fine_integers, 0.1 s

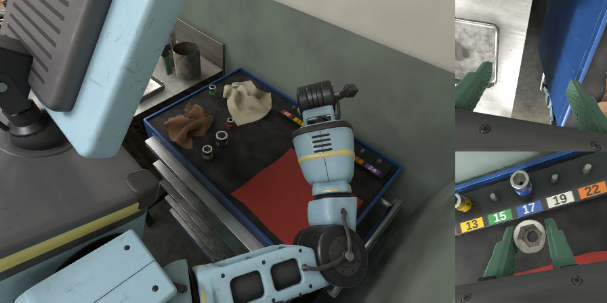R 673 -203 229, 55 -3 -83, -7 -100 -1, 32. L 507 361 243, 5 0 -100, -4 -100 0, 88. Base. Camera 117 -381 761, 44 45 -78, 73 -69 1
67306,-20258,22870,29918,-1093,9075,3226,50732,36125,24289,31377,-584,841,8757,0,0,0

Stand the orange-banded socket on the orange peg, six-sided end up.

69892,-23708,22836,29742,-1654,9184,6,50722,36134,24282,31375,-584,836,8757,0,-6,0
